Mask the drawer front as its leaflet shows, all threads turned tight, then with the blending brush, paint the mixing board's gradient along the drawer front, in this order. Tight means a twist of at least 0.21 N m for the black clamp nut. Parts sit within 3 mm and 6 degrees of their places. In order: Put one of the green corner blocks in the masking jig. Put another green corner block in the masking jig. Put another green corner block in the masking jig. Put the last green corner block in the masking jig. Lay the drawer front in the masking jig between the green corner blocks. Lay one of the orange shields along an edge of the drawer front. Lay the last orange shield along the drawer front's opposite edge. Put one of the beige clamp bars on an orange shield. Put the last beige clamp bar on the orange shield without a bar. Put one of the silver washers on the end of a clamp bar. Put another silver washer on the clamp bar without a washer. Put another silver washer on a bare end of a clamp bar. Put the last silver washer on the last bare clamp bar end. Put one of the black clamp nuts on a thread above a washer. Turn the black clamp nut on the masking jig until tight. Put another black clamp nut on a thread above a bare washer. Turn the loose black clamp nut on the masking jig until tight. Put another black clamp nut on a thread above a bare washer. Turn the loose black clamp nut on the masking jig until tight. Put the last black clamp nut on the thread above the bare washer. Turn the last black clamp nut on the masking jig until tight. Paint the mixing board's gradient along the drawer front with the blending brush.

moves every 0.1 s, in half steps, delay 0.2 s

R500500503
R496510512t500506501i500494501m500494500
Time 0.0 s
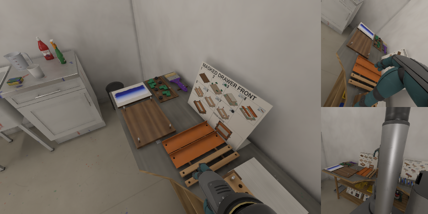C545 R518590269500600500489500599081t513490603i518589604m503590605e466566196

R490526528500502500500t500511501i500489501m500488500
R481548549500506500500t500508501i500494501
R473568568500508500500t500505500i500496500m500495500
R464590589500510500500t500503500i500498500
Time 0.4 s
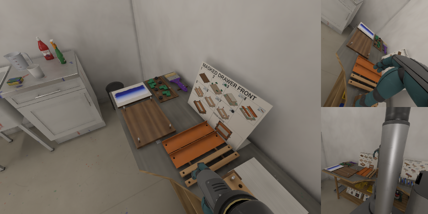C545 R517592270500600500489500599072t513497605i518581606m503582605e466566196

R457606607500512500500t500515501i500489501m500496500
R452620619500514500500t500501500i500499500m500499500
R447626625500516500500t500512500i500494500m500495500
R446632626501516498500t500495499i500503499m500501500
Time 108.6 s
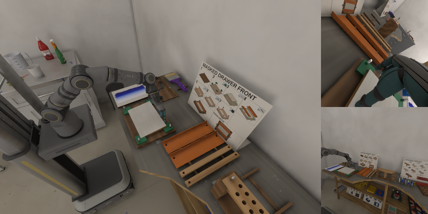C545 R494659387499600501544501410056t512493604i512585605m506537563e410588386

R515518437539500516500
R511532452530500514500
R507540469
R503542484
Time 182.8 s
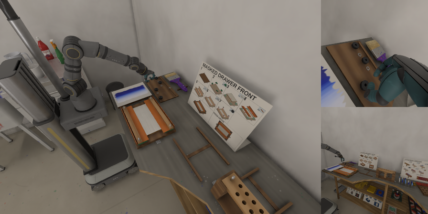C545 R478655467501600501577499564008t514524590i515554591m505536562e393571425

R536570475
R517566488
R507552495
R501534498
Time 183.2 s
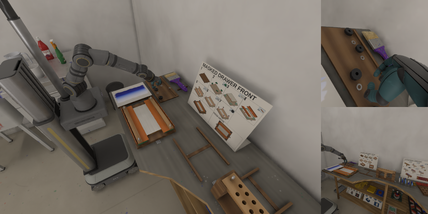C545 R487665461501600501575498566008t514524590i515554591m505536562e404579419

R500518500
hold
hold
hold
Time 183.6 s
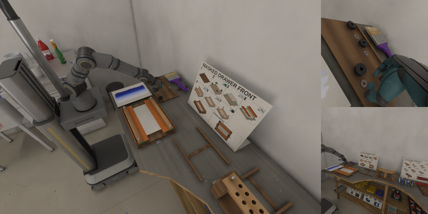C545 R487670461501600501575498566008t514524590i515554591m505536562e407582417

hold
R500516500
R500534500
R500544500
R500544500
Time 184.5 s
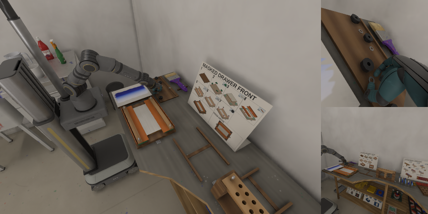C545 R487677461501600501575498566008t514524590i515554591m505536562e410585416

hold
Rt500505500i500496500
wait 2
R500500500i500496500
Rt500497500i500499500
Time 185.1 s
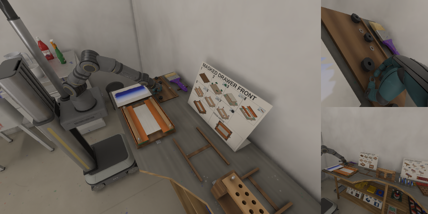C545 R487677461502600501575498566005t514527590i515552591m505536562e410585416

Rt501500499i501498499m500500499
Rt501501498i501497498m500500497
Rt501503499i501496499
R500500500m500500497
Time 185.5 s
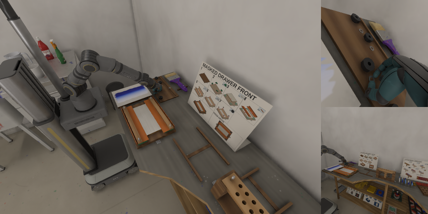C545 R487677461502600501575498566004t514527590i515551591m505536562e410585416

R500502500m500500497
R500502500t500504499i500496499
Rm500500497
hold
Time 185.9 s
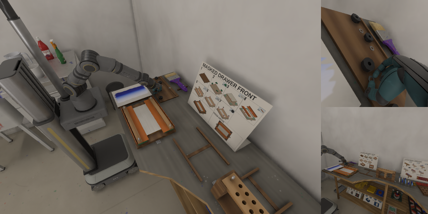C545 R487677461502600501575498566004t515527590i516550591m505537558e410585416

hold
R501500498m500501498
hold
R501498498
R501496498
R500486500
R500474500
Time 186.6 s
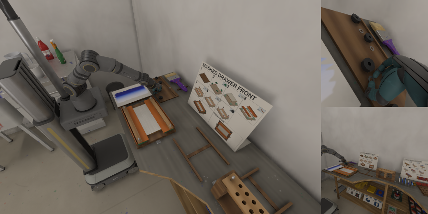C545 R487677461501600501575498566004t515527590i515550592m505538554e410585416

R500464500t500502499i500498499m500500501
R500460500m500500502
R500458500
R502458501m500499502
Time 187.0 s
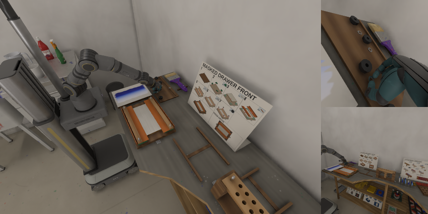C545 R487674461502600501575498566004t515527590i515550592m505538554e409584417

R502458501
R500456500
R498452496499502502500
R496448486500504500500
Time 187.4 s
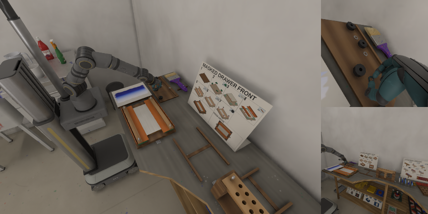C545 R487668461502600501575498566004t514527590i515550592m505537556e406581418

R485452465500510500500
R475458439502518501500
R466472413500526503500
R459486399500530503500
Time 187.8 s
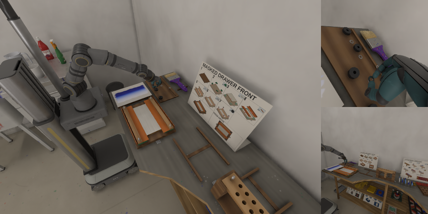C545 R487661459502600501576498565004t514527590i515550592m505536556e402578419

R457498398499530502500
R461506406500528500500
R471514428500522500500
R479518450499516502500
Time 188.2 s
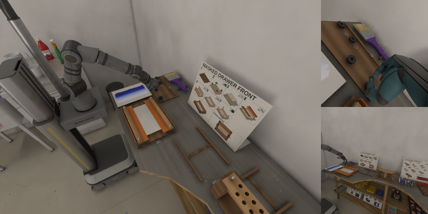C545 R481658446501600501584498554004t514527590i515550592m505536556e393573416

R489516473
hold
hold
R500502497
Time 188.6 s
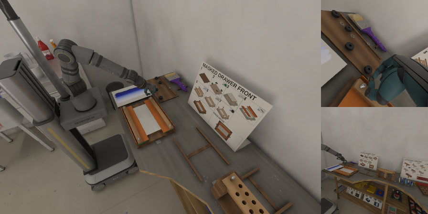C545 R478660436501600501589499545004t514527590i515550592m505536556e389571415

hold
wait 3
R502504501
R503510500
R503514500501500498500
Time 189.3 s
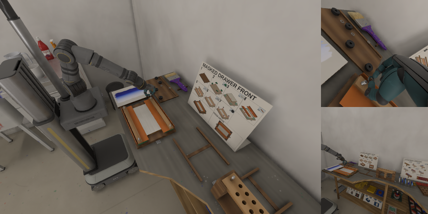C545 R477660435501600501590499544004t514527590i515550592m505536556e389571415

R503516500
R500516500
R500514500
R500510500
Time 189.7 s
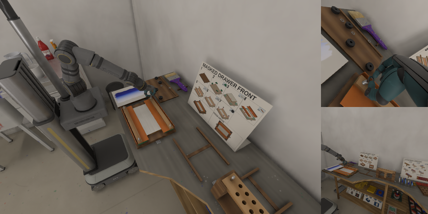C545 R477662435501600501590498544004t514527590i515550592m505536556e390572414

R502508501
R502508501
R502508501
R500508500
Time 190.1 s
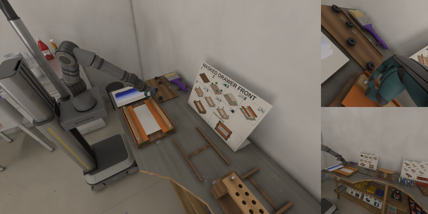C545 R477664435502600501590498544004t514527590i515550592m505536556e391572413

R500510500
R500512500
R502512501i501497498m500500501
hold
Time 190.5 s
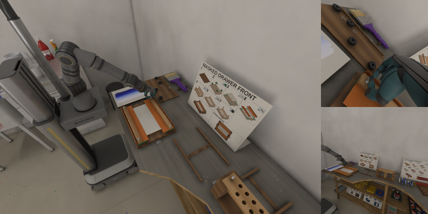C545 R477665435501600501590498544004t514527590i515550592m505536556e392573413

R500506500
hold
R500502500
hold
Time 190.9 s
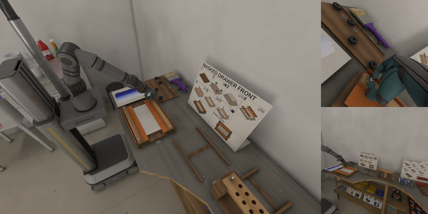C545 R477667436502600501590498544004t514527590i516549591m505536557e392573412

hold
Rt500502500i500499500
Rt500501500
Rt500499500i500501500
Rt500498500i500502500
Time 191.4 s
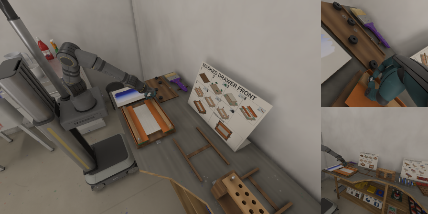C545 R477667436501600501590498544004t514527591i516550591m505536557e393573412

Rt500497500
Rt500499500i499503500m500500502
Rm500500503
Rm500500503
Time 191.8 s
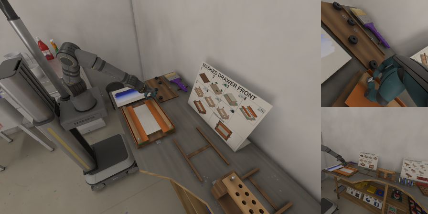C545 R477667436501600501590498544006t514525591i516551591m505536557e393573412

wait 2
Ri500501501
R502490501t500499500i500503501
R502474501
R504454514500496500500
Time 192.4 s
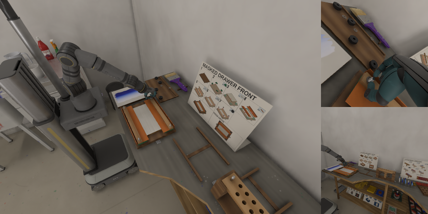C545 R477667436502600501590498544007t514525591i515553591m505536560e393573412

R508442538500490500500i500500499m500500501
R516444575500482500500
R524460616500472500500i500499500m500500501
R531478649500464500500m500500501
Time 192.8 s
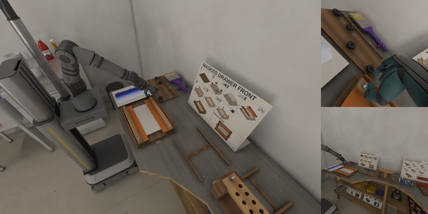C545 R478661438502600501589498546009t514524591i515555592m505536561e391572414

R534492670500458500500
R537498682500456500500
R537500685500456500500
R536504684500456500500
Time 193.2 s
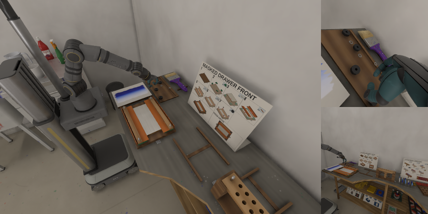C545 R482657459501600501579498562009t514524591i515554592m505536562e395573420

R535512676500458500500
R529528651501464498500
R521554607501474498500
R513570563
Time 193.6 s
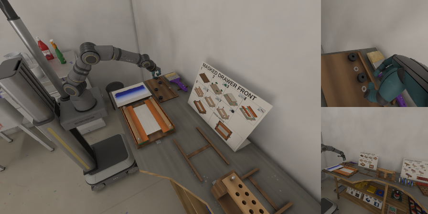C545 R487658487500600501563499578009t514524591i515554592m505536562e408581428

R507570529
R503556513
R500534503
hold
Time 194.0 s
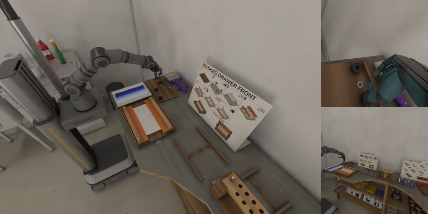C545 R489667497500600501556499583009t514524591i515554592m505536562e416589434

hold
hold
hold
R500516500
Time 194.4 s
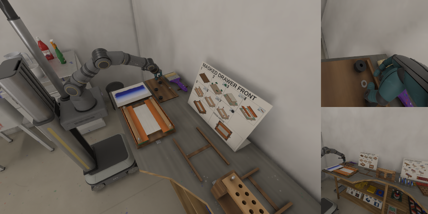C545 R489670498501600501556498583009t514524591i515554592m505536562e417591434

R501534498
R501544498
R501544498
R498530499
hold
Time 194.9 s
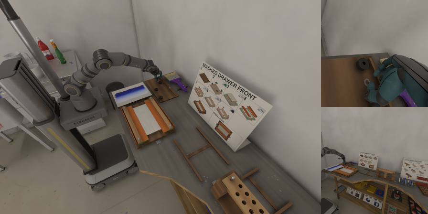C545 R489674498501600501556498583009t514524591i515554592m505536562e418593434

hold
hold
hold
Rt500504500i500495500
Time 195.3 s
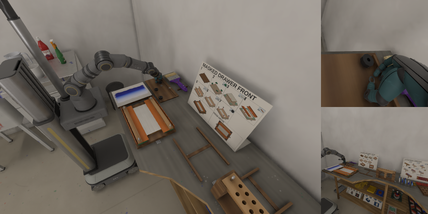C545 R489677498501600502556498583008t514524590i515554592m505536562e419594434

R500502500
hold
Rt501503500i501495500
Rt500497500i500499500
Rt500500499i500498499
R500500497t501502498i501496498m500500497
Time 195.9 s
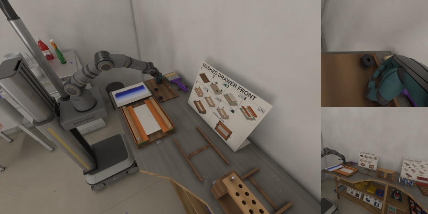C545 R489677498501600502556498583004t514527591i515550592m505536562e419595434

R500500497t501504498i501496498
hold
Rm500500497
R500500500
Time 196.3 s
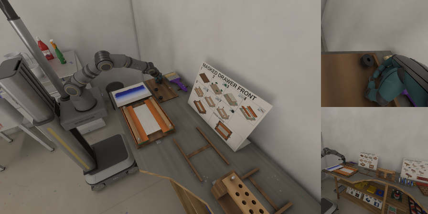C545 R489677498501600502556498583004t515526590i516549591m505536560e419595434

Rm500500497
Rm500500497
hold
hold
Rt500504499m500501498
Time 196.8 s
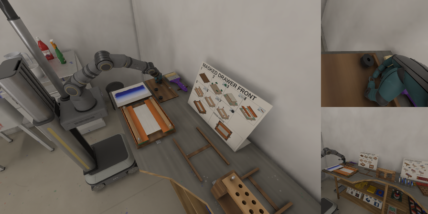C545 R489677498501600502556498583004t515527590i516549591m505536556e419595434

R500498500
R500496500
R500494500
R500482500
R500472500
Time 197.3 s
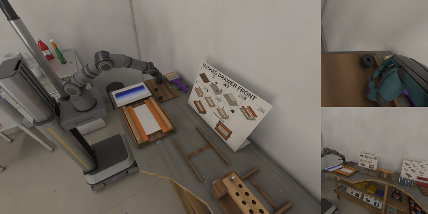C545 R489677498501600501556498583004t515527590i516549591m505537553e419594434

R501462498
R501458498
R501456498
R500454500
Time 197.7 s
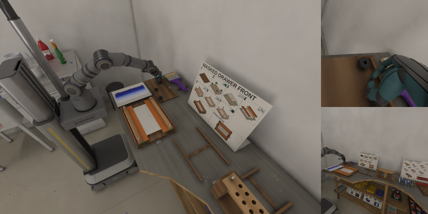C545 R489673498501600501556498583004t515527591i516549591m505537553e418593434

R498454499
R497450497500498500500
R491446485500496500500
R480444471500494500500
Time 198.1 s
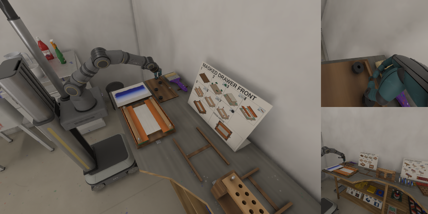C545 R489667498501600502556498583004t515527591i516549591m505537553e416590434

R463456444500490500500
R445470419500486500500
R433484399500482500500
R426492388499478502500
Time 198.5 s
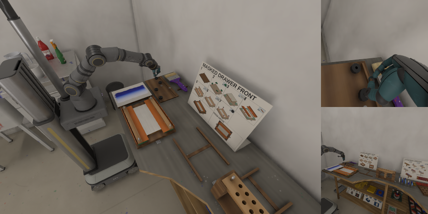C545 R486659493501600502553498585004t515527591i516549591m505537553e413586431

R423498383499478502500
R421500381499476502500
R420500380499478502500
R418500382499478502500
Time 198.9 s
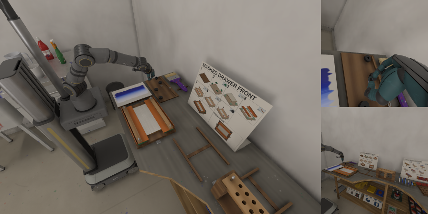C545 R476658476501600501544498590004t515527591i516549591m505537553e404579419

R418500382500478503500
R418502382500476503500
R418502382502476501500
R420500380500476500500
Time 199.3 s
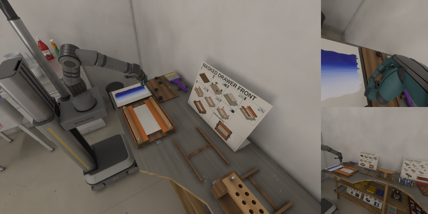C545 R464658459501600501534499594004t515527591i516549591m505537553e394575410

R421500381500478500500
R421500381499478502500
R420500383500478503500
R422500384500478503500
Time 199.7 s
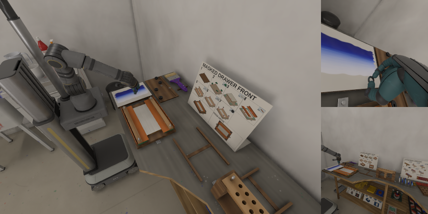C545 R452658441502600502523498597004t515527591i516549591m505537553e383572406

R426502391500478503500
R435506403499482502500e467502483
R450514425499486502500
R466520449499490502500
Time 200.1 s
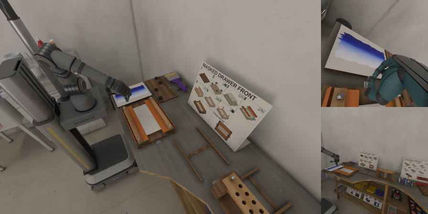C545 R441658424501600502512498599004t515527591i516549591m505537553e375570405

R482518472
hold
R497504495
hold
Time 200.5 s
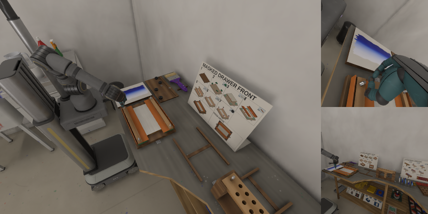C545 R435660416500600502506498600004t515527591i516549591m505537553e372571401

hold
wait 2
R502504501
R502510501
R503514503
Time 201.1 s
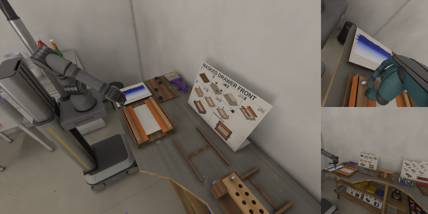C545 R435661415500600501506499600004t515527591i516549591m505537553e372572401

R503514503
R502514501
R502512501
R500510500
